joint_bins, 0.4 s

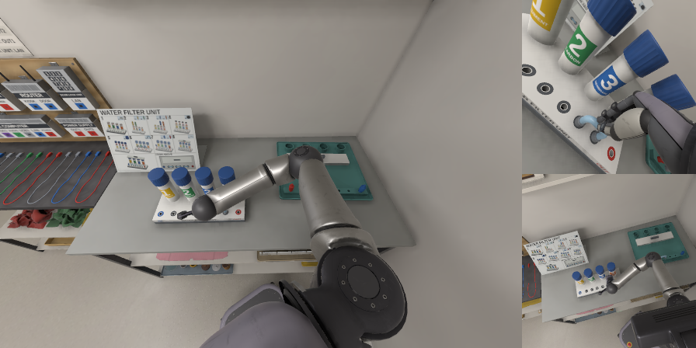R joints 82 33 72 111 -139 -88 118, 477 -60 85, 1 1 -100, 86 -51 1, 0, tips 12 33 104, 20 41 105, 6 44 105, -8 35 51. Torso joints 786. Base. Head -31 52. Camera 115 -40 692, 53 -32 -78, -51 -86 0

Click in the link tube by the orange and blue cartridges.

130 129 129 130 131 126 127 0 128 127 128 128 128 128 128 128 128 128 128 128 128 128 128 128 128 128
